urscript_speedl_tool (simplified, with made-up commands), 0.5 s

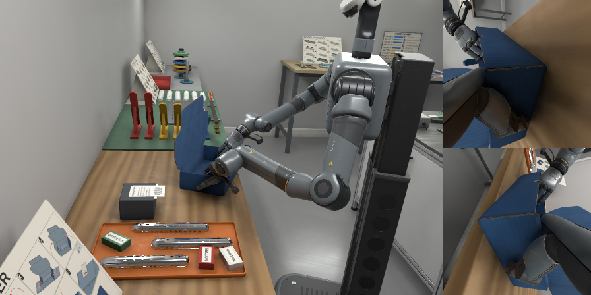R 32 665 1531, -64 77 9, -24 -9 -97, 5, tips 17 25 123, 24 46 118, 6 47 115, -13 47 112. L -38 670 1279, -69 70 20, -33 -6 -94, 5, tips 16 -23 124, 24 -45 116, 6 -45 112, -13 -44 109. Base. Camera 693, 2 37 93, 100 -5 0

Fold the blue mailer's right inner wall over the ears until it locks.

right: speedl(in_tool([-0.002, 0.002, -0.004, 0.01, 0.10, 0.02]), a=5)
right: rq_move(255)
right: set_thumb([0.000, 0.000, 0.000])
right: set_index([0.001, 0.001, -0.001])
right: set_middle([0.000, -0.003, -0.005])
right: set_ring([-0.001, -0.003, -0.005])
left: speedl(in_tool([0.000, 0.000, 0.000, 0.00, 0.00, 0.00]), a=5)
left: rq_move(255)
left: set_thumb([0.000, 0.000, 0.000])
left: set_index([0.000, 0.000, 0.000])
left: set_middle([0.000, 0.000, 0.000])
left: set_ring([0.000, 0.000, 0.000])
set_base([0.000, 0.000, 0.000])
